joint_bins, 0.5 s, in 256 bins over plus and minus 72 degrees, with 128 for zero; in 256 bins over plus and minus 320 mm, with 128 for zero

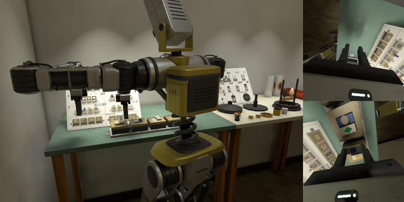R joints 94 -9 -100 91 -86 79 -153, 310 127 95, -1 0 -100, -95 30 0, 44. L joints 103 83 -101 122 92 -91 -64, 340 352 142, 0 0 -100, 98 -22 0, 27. Torso joints 424. Base. Camera -608 460 429, 85 -45 -26, -47 -88 -2

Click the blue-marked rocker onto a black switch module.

125 121 127 118 127 127 119 77 128 128 128 128 128 128 128 62 128 128 128 128
